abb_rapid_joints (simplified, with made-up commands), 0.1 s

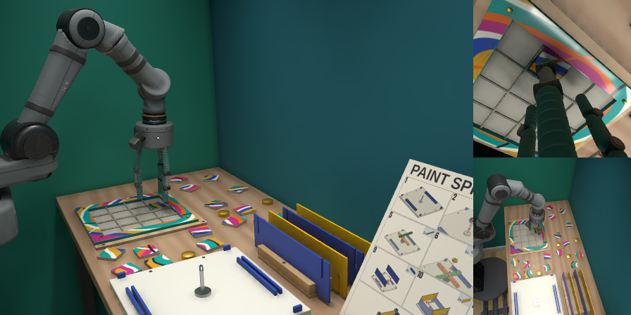R joints -12 0 25 114 -11 52 -85, 517 106 56, -7 2 -100, 98 -16 -8, 68. Torso joints 683. Base. Camera 138 -1195 522, 42 87 -27, 89 -45 -5
MoveAbsJ [-11.8,0.0,25.1,114.4,-10.8,51.8,-84.8], v10, fine, tool0;
g_MoveTo 67.7;
Set_torso [682.7];
Set_base [0.0,0.0,0.0];

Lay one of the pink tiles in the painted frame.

MoveAbsJ [-8.8,3.9,23.7,114.5,-8.2,52.8,-77.8], v300, fine, tool0;
Set_base [0.0,-0.1,0.0];
